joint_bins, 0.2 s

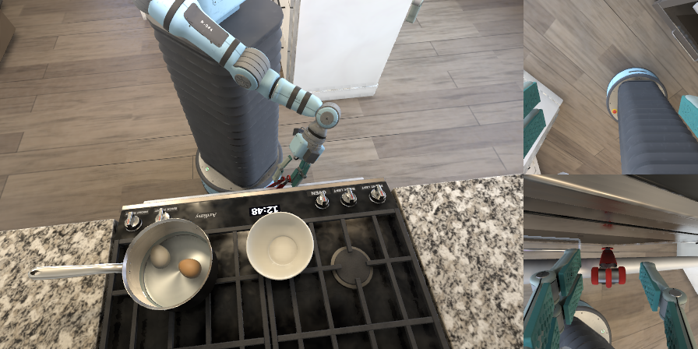R joints 51 -13 28 -43 -95 52, 477 -239 110, -12 -61 -78, -59 -59 55, 56. L joints 100 0 15 0 -115 0, 551 212 446, 0 0 -100, 0 -100 0, 120. Torso joints 397. Camera 702 -605 905, -32 36 -87, 78 63 -3

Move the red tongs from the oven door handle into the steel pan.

128 128 127 128 128 128 34 128 128 129 128 128 128 255 128
